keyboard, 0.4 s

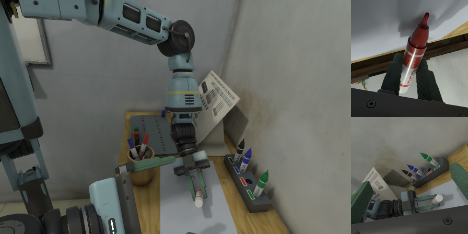R 29 259 196, 85 10 52, 34 65 -68, 110. L 121 462 365, 27 48 -83, 90 -44 4, 20. Base. Camera 503, 5 49 87, 99 -11 0

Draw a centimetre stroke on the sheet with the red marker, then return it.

L> d3 f3 s8 x3
